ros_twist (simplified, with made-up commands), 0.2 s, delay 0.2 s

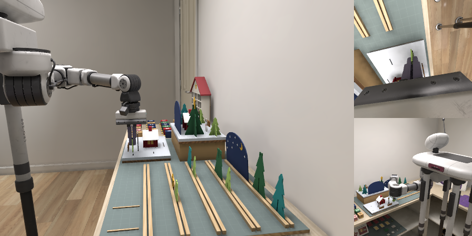R 523 154 81, 0 0 -100, -100 1 0, 3. Base. Camera 571 -772 334, 13 98 -17, 99 -14 -1

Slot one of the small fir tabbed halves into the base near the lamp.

twist: {linear: {x: 0.000, y: 0.000, z: -0.021}, angular: {x: 0.00, y: 0.00, z: 0.04}}
gripper: {position: 0.000}
cmd_vel: {linear: {x: 0.000, y: 0.000}, angular: {z: 0.00}}
